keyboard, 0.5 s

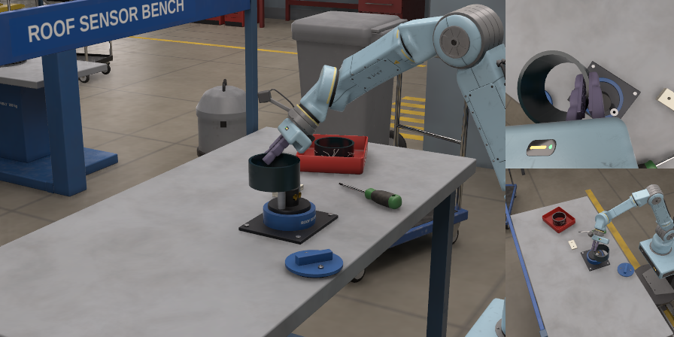R 25 523 1659, -70 71 -13, -18 -1 98, 6. Camera 681, 0 31 95, 100 1 0

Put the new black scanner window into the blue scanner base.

> d25 f13 w57 q5 x2
